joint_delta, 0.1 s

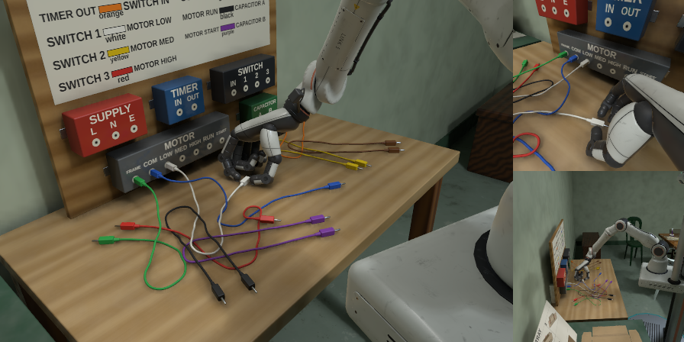R joints 10 58 84 50 59 -102, 683 83 -2, -28 39 -88, 81 58 0, 10, tips 24 44 154, 25 89 156, 9 62 105, -14 57 94, -31 55 84. Torso joints 576. Base. Camera -104 423 497, 79 -37 -48, -44 -90 -4

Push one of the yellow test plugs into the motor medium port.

R500500501501499499495t500504500i500495500m500500500r500500500l501500499
